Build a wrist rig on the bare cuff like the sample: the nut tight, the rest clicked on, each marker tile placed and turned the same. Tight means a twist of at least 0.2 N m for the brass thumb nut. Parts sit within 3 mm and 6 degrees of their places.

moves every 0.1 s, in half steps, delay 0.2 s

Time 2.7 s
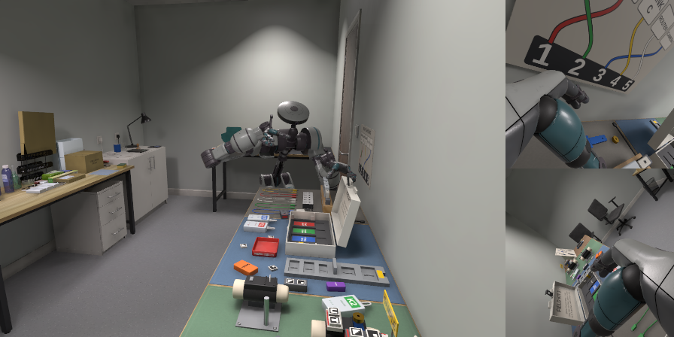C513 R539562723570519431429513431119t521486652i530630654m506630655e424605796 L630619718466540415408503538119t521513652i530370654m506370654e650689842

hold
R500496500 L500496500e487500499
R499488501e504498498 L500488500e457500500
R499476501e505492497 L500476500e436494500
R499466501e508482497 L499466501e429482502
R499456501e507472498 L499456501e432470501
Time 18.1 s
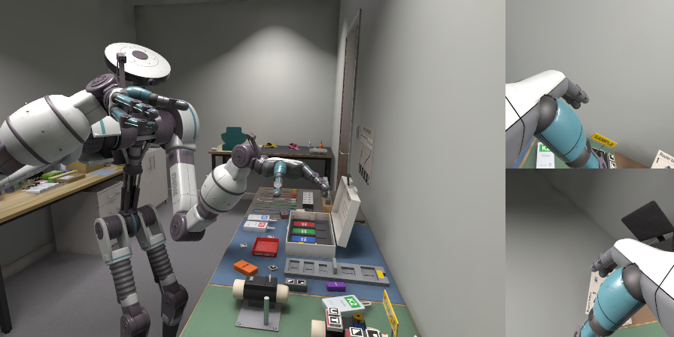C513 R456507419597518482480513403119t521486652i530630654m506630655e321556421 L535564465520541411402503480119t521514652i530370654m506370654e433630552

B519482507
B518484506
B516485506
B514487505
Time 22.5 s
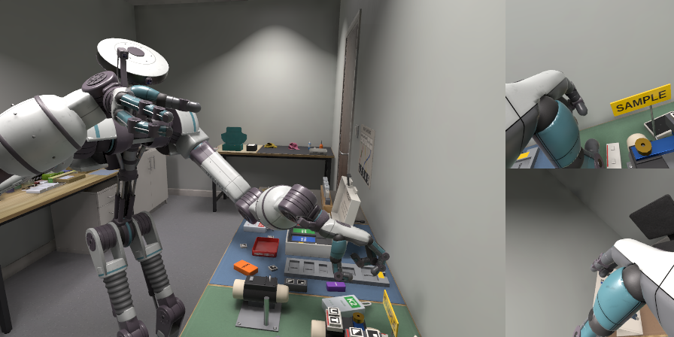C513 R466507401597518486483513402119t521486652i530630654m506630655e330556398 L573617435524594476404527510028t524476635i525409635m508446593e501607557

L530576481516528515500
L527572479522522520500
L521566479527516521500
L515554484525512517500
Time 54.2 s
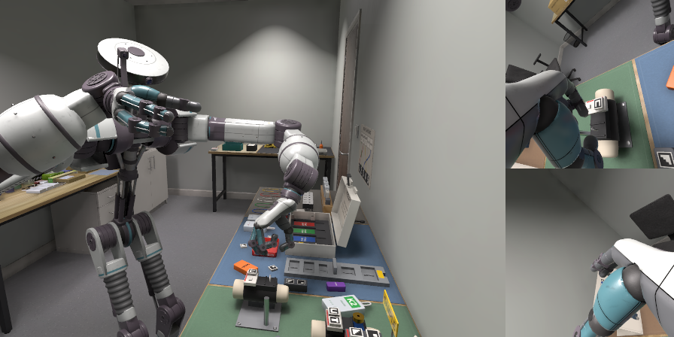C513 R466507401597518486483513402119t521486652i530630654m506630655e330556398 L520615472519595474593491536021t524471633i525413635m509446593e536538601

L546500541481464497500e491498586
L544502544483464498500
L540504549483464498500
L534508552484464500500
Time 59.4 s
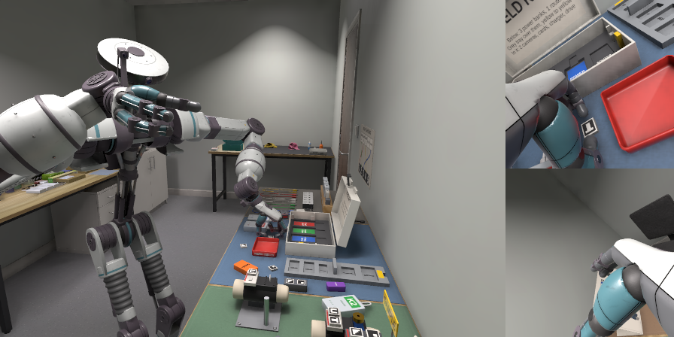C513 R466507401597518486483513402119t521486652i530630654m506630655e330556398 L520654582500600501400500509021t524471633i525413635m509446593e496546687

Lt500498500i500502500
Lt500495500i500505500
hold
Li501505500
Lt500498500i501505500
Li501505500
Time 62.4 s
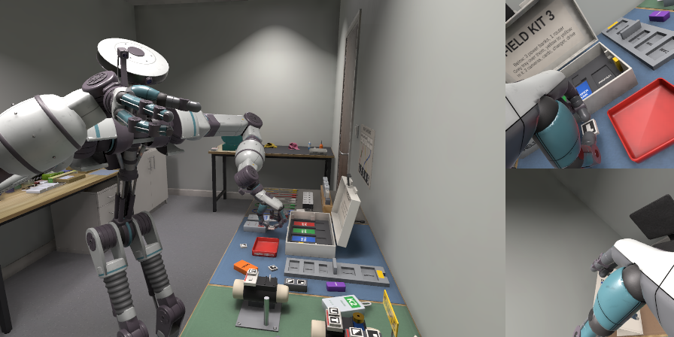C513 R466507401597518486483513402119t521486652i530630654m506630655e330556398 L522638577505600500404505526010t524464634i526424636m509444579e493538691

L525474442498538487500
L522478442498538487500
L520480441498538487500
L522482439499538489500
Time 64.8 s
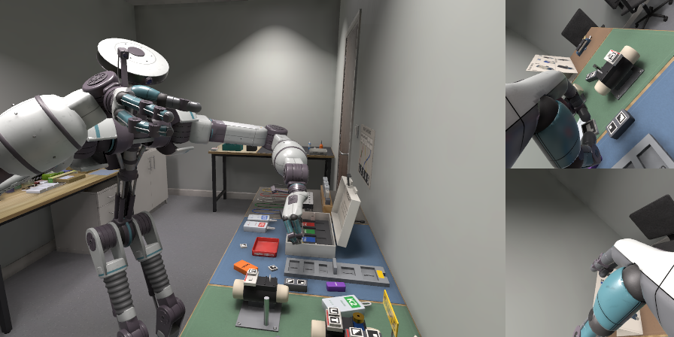C513 R466507401597518486483513402119t521486652i530630654m506630655e330556398 L539620497525595480538510592010t524464634i526424636m509444579e528550640

L479494436507536495500
L476494436510536495500
L472496438510538495500
L467498441510538498500
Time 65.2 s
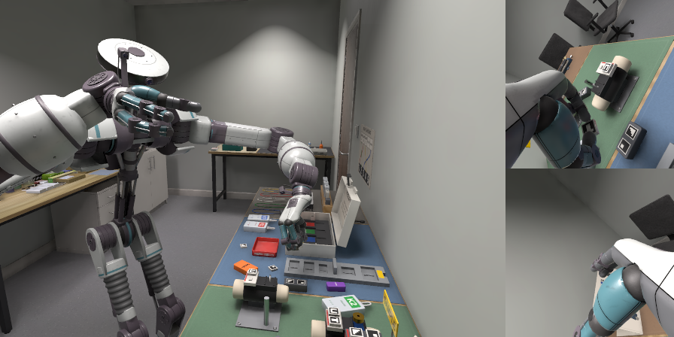C513 R466507401597519486483513402119t521486652i530630654m506630655e331556398 L535618484523595478561504579010t524464634i526424636m509444579e532551623

L463500446511536499500e510500410
L457500449511536499500e507496407
L453500450513538501500t502492497m500500499e504498408
L448506456514538502500e500504406
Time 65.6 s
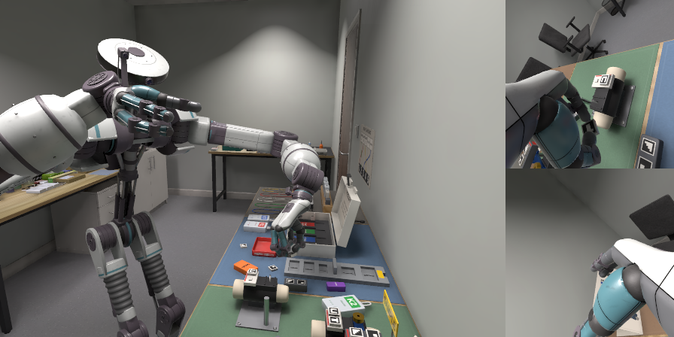C513 R466507401597518486483513402119t521486652i530630654m506630655e330556398 L528618472518596479581497559010t524464634i526424636m509444579e535552604

L447506461516536503500e497502409
L444504467516536503500e493500411
L439508473514536505500e490504414
L436512478514536505500e487506419
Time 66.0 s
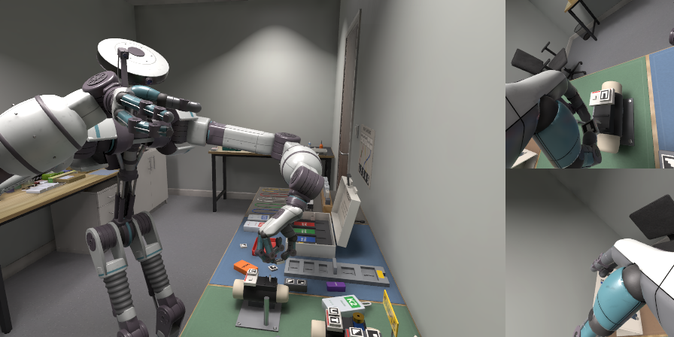C513 R466507401597518486483513402119t521486652i530630654m506630655e331556398 L517619463512598484593494535010t524464634i526424636m509444578e534552586

L438516483516536506500e482506417
L444522488517536507500
L451526492516536506500
L469526496514530505500
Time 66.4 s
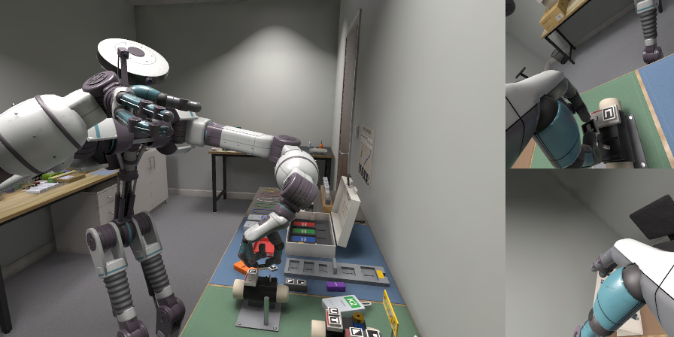C513 R466507401597518486483513402119t521486652i530630654m506630655e330556398 L503621460505600493600496509010t524464634i526424636m509444578e531554569

L486518498510520504500
L497510500506510502500
hold
hold
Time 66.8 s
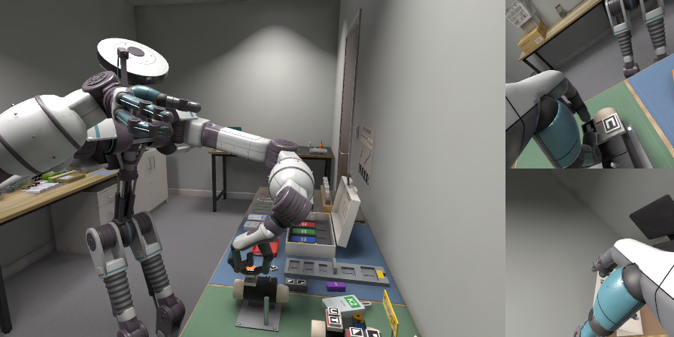C513 R466507401597518486483513402119t521486652i530630654m506630655e330556398 L498626459500600501599500490010t524464634i526424636m509444578e527556561

hold
L501506499501504499500
L501510499503506497500
L501512499501506499500
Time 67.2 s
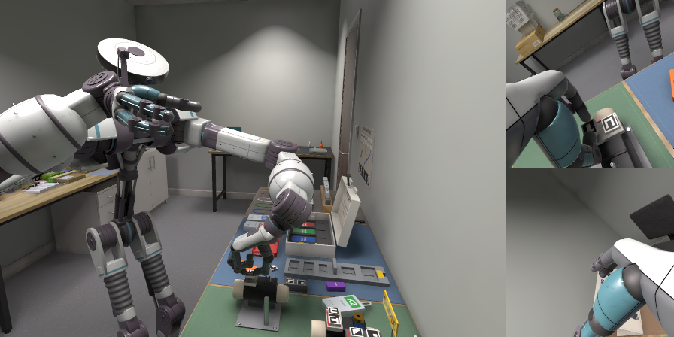C513 R466507401597518486483513402119t521486652i530630654m506630655e330556398 L498626459500600501599500489010t524464634i526424636m509444578e527556560

L501510499
L500508500
L499506501
L500504500
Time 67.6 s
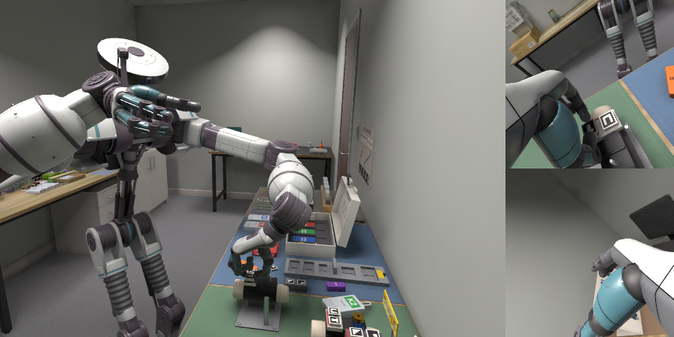C513 R466507401597518486483513402119t521486652i530630654m506630655e330556398 L498629459501600502599499485010t525464634i526424636m509444578e526557558

hold
hold
L500504500
Lt501491496i502509495
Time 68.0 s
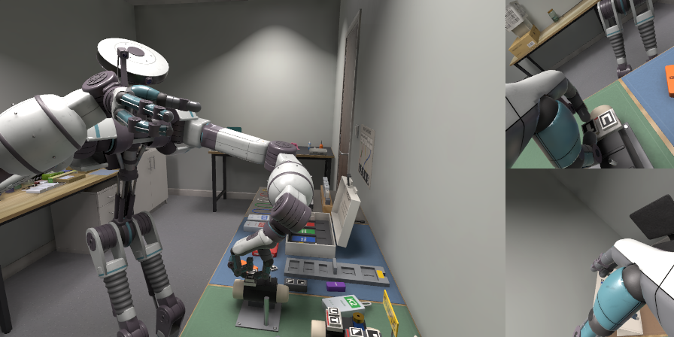C513 R466507401597518486483513402119t521486652i530630654m506630655e330556398 L498629459501600502599499485010t525464634i526424636m509444578e526557558

Lt501487495i502513494m500500501
L500506500
L500510500
L500516500i502513493e501500499
L500520500
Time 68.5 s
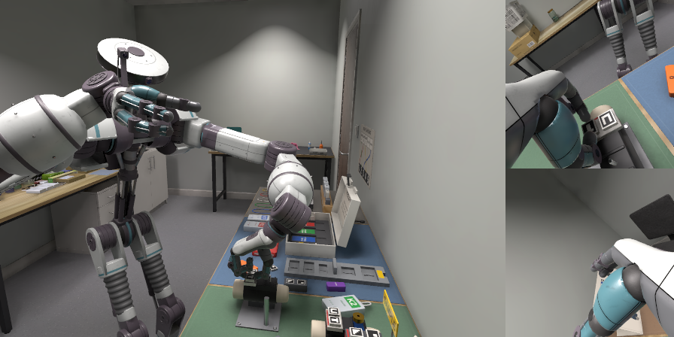C513 R466507401597518486483513402119t521486652i530630654m506630655e330556398 L498629459501600502599499485010t524464634i526424636m509444579e526558559

L500524500
hold
hold
L500514500
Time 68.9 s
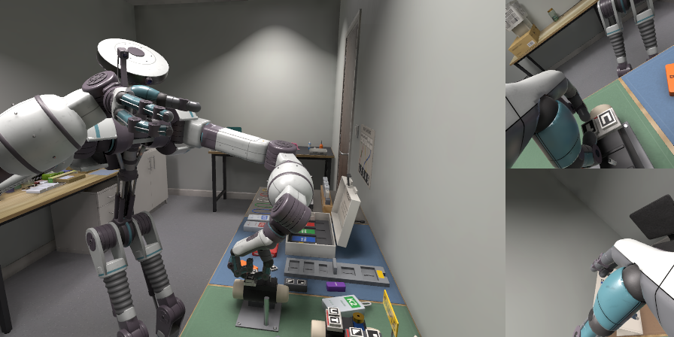C513 R466507401597518486483513402119t521486652i530630654m506630655e330556398 L498630459501600501599499486010t524465633i526424635m509444579e527557558

L500504500
L500498500
L500494500
hold
hold
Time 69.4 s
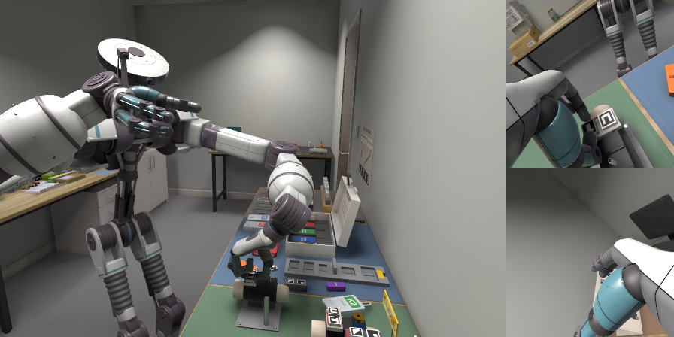C513 R466507401597519486483513402119t521486652i530630654m506630655e330556398 L498629459501600502599499485010t524465634i526424635m509444579e527557559

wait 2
Lt501490495i502510495m500500499
Lt500497499i500503499m500500499
Lt500501500i500499500m500500501
Lm500500501
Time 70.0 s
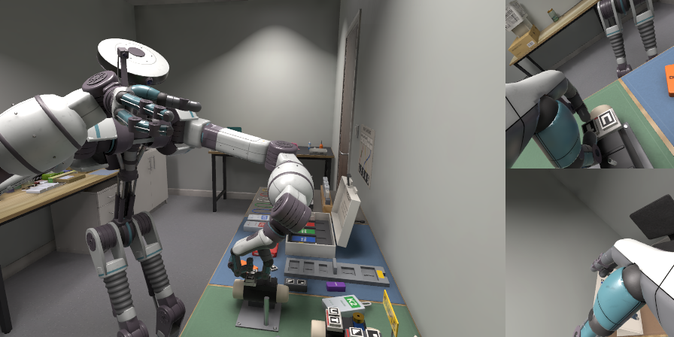C513 R466507401597518486483513402119t521486652i530630654m506630655e330556398 L498629459501600502599499485010t524464634i526424636m509444579e527557559

Lt500502500i500499500
Lt500503500i499496500m500501503
Lt500505499i499492499m500501507
L500500500i499492499m500502509
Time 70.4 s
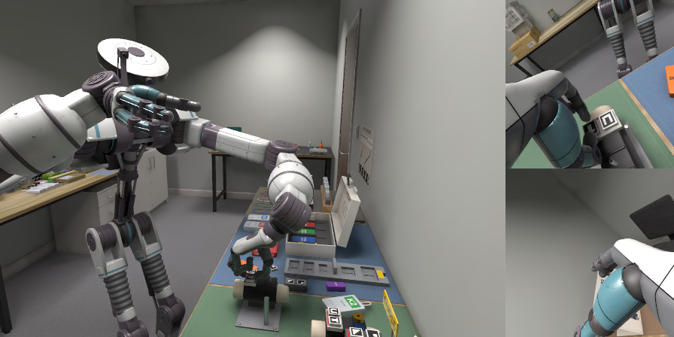C513 R466507401597518486483513402119t521486652i530630654m506630655e330556398 L498628459501600502599499485012t524466634i526422636m509445580e527557558

Lt500502500m500500508
Lt500499500m500500506
Lt500499500
L500494500
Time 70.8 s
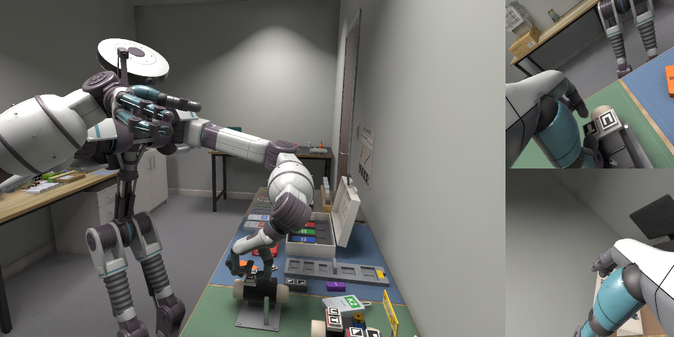C513 R466507401597518486483513402119t521486652i530630654m506630655e330556398 L498628459501600502599499485019t524469633i525414635m509446591e527557558

L500488503
L501482514
L502480531499496499500t500501500m500500501
L508474560493488496500e529480587
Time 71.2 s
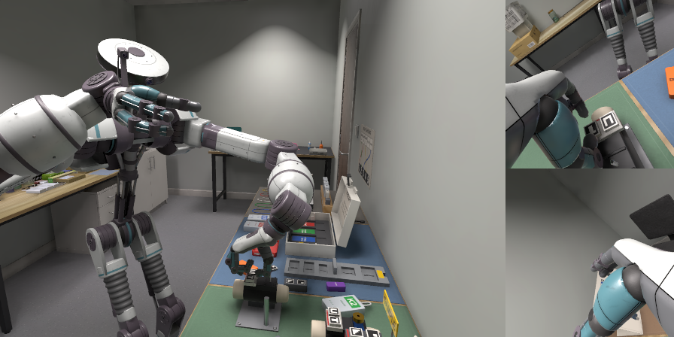C513 R466507401597518486483513402119t521486652i530630654m506630655e330556398 L498626460501600502599499485018t524469633i525414635m509446592e528556560

L514470590485478492500e537476634
L518468609481470491500e533478668
L520470616481468491500e521482676
L524476615483466493500e508482675
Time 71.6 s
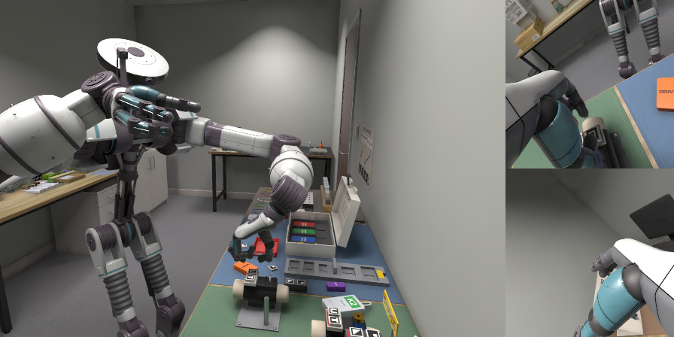C513 R466507401597518486484513402119t521486652i530630654m506630655e330556398 L501620476507600494600493500019t524469633i525414635m509446593e534551584

L525478610484466494500e495482672
L529478609484466494500e482482668
L532478609484464494500e469482665
L534480610486464495500e458480663
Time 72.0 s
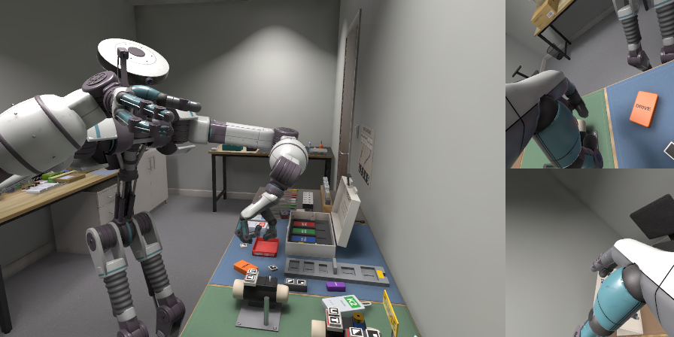C513 R466507401597518486484513402119t521486652i530630654m506630655e330556398 L506615498516597484596488525019t524469633i525414635m509446593e534547620

L535482608488464495500e449480655
L538484605488464495500e439478644
L540486602488462495500e431476639
L543484602491462495500
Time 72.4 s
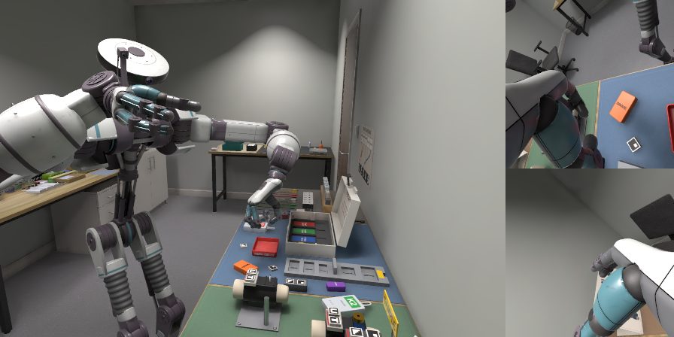C513 R466507401597518486484513402119t521486652i530630654m506630655e330556398 L514611521525595480585488550019t524469633i525414635m509446593e523543652

L543484602493462496500
L546484602493462496500
L547488601494462498500
L550488598494462500500
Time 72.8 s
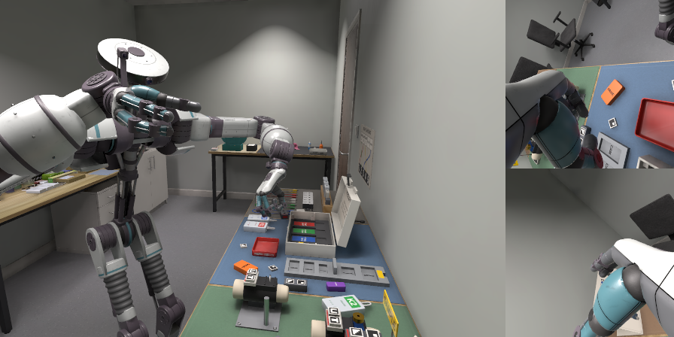C513 R466507401597518486484513402119t521486652i530630654m506630655e330556398 L524608542533593482568489573019t524469633i525414635m509446593e507538677

L551488596494462500500
L554490596493460499500
L556490597494460498500
L557490596494462498500e421482556
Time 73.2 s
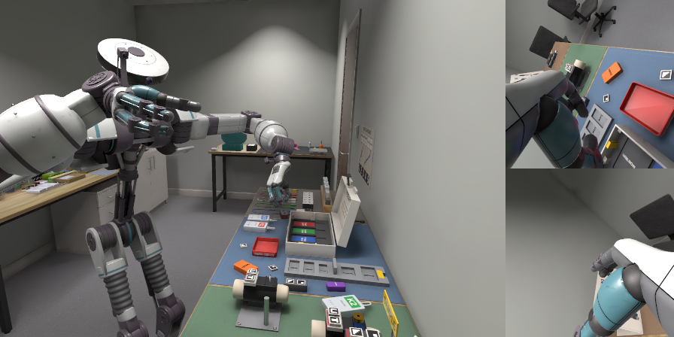C513 R466507401597518486484513402119t521486652i530630654m506630655e330556398 L535606562538592488545493589019t524469633i525414635m509446593e490532694

L557492596494462498500
L561494594493462496500
L561496594494462495500
L562494593493462493500
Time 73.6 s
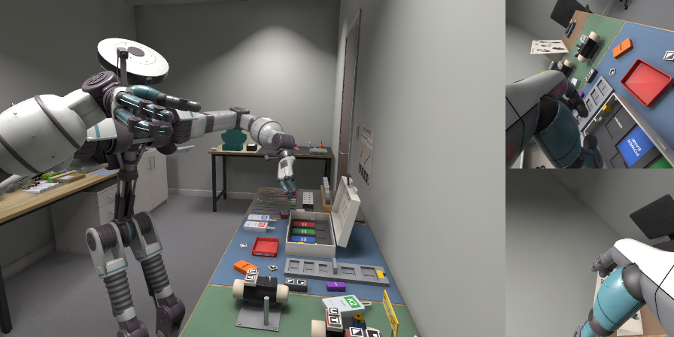C513 R466507401597518486483513402119t521486652i530630654m506630655e330556398 L547604583541591495519497598019t524469633i525414635m509446593e474528704

L564494591493462493500e446490525
L564498591491462492500e452494521
L565500590491462492500e457496518
L568498589490462494500e467494513
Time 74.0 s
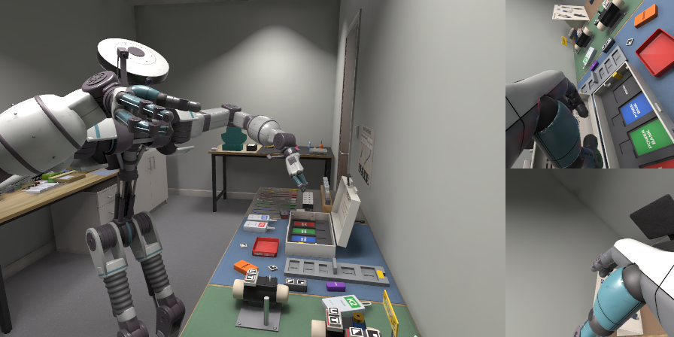C513 R466507401597519486483513402119t521486652i530630654m506630655e330556398 L560603602545589501491503600019t524469633i525414635m509446593e463526709

L569504588488462495500e476498509
L573502586488462495500e483498507
L573506586489464498500e496502502
L573506586487464499500e504506498
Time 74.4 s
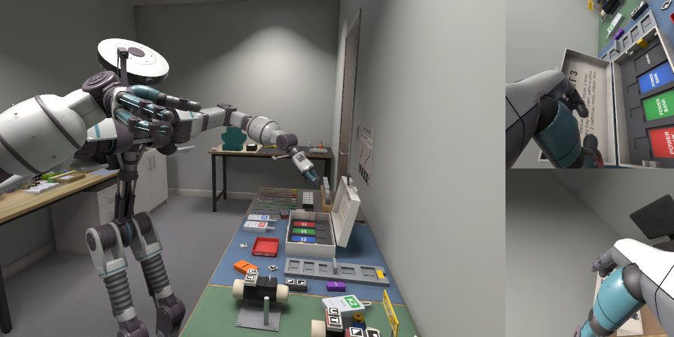C513 R466507401597518486483513402119t521486652i530630654m506630655e330556398 L574603621547588507465512593019t524469633i525414635m509446593e458525711

L575508585487462502500e511508496
L577514585488462505500e519512493
L579514583486464507500e528512490
L580518582486464509500e537510485
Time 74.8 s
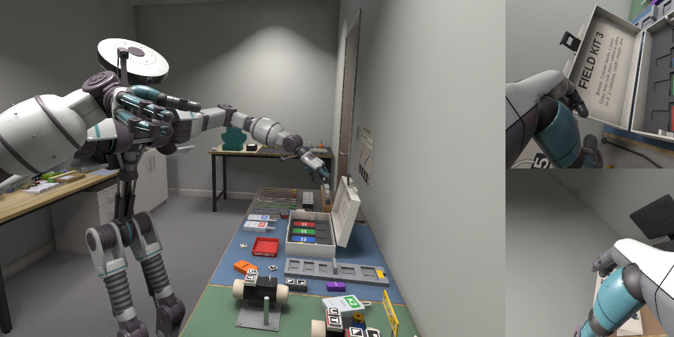C513 R466507401597518486483513402119t521486652i530630654m506630655e330556398 L590605639542590510442519579019t524469633i525414635m509446593e460526710

L581520580487464512500e543512482
L583528579488466513500e552518477
L585530576488466513500
L582538573487466515500
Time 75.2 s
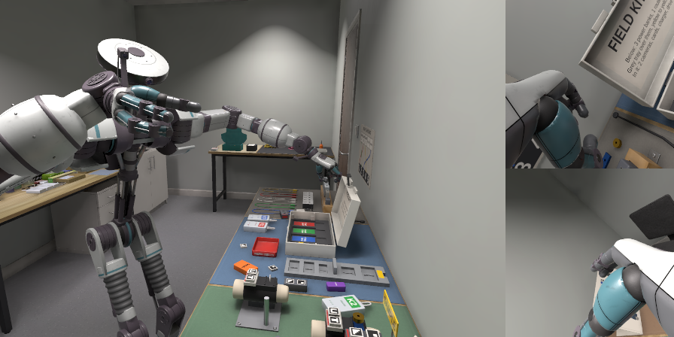C513 R466507401597518486483513402119t521486652i530630654m506630655e330556398 L606610655532594510422520560019t524469633i525414635m509446593e468529707

L579550570487466518500
L578558563488468516500
L573568556490468518500
L558580543490468520500
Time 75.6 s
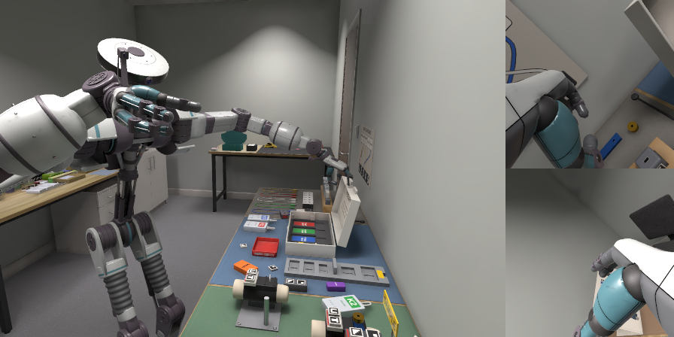C513 R466507401597518486483513402119t521486652i530630654m506630655e330556398 L621619670518598506409514538019t524469633i525414635m509446593e483532698

L541582529491468522500
L523566513495474517500
L512544505498480511500
L504520498498490506500
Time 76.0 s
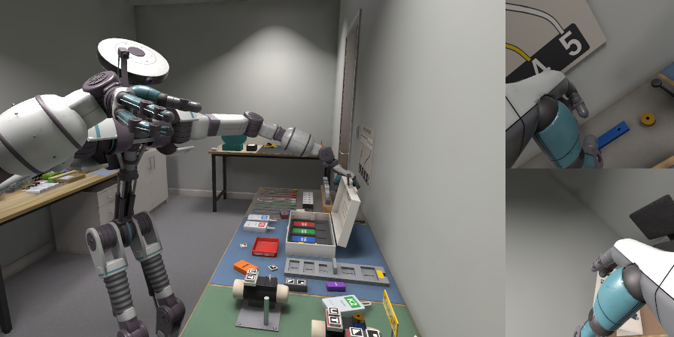C513 R466507401597519486483513402119t521486652i530630654m506630655e330556398 L630634677502600501401502517019t524469633i525414635m509446593e498537687

L500508497500496503500
hold
hold
hold
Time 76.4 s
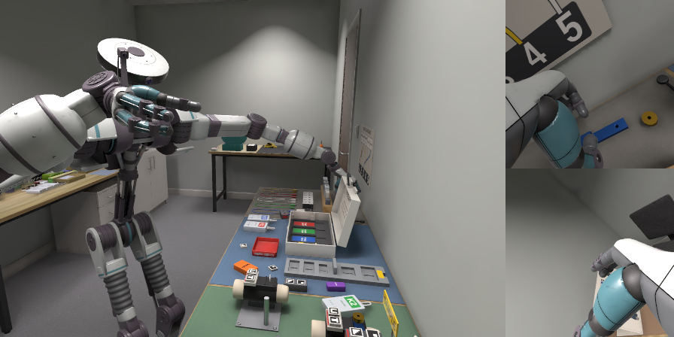C513 R466507401597518486483513402119t521486652i530630654m506630655e330556398 L630636677499600500401499512019t524469633i525414635m509446593e500539685

hold
L510524509500504500500
L519548517500506500500
L521568516
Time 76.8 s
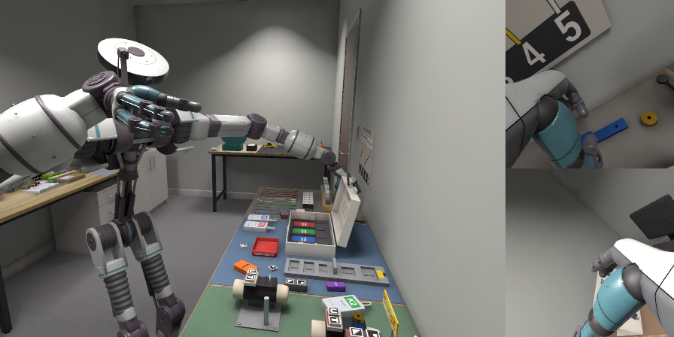C513 R466507401597518486483513402119t521486652i530630654m506630655e330556398 L631638678499600500401499513019t524470633i525414635m509446593e501539684

L518568510501502499500
L507556507501502499500
L502536504
L499518501
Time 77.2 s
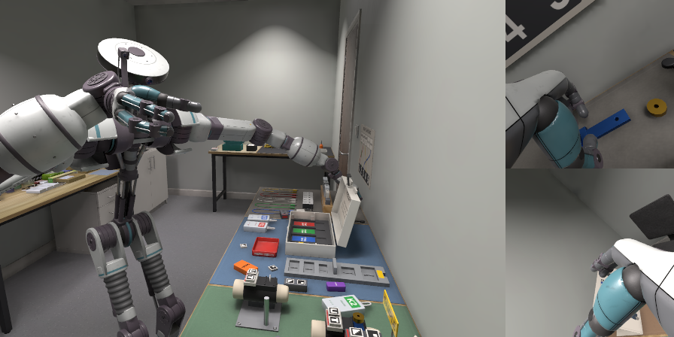C513 R466507401597519486483513402119t521486652i530630654m506630655e330556398 L634651680499600500401499516019t524470633i525414635m509446593e507547675

L500510500
L500506500
hold
hold
